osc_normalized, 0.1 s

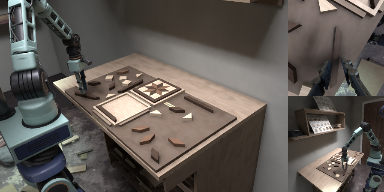R 342 313 71, 1 -1 -100, -74 -67 0, 30. Base. Camera -132 -950 736, 49 71 -50, 78 -61 -10

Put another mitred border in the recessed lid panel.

[-0.004, 0.001, 0.000, -0.001, -0.001, 0.175, 0.57, 0.000, 0.000, 0.000]
